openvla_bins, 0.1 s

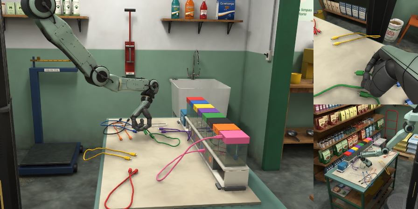R -61 140 1655, 35 92 -16, -92 30 -26, 0, tips 22 51 128, 24 72 130, 8 52 86, -13 49 77. Base. Camera 595, 2 -97 -24

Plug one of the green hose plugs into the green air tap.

134 125 119 125 160 117 0 128 129 128 128 128 128 128 128 128 128 128 127 128 128 128
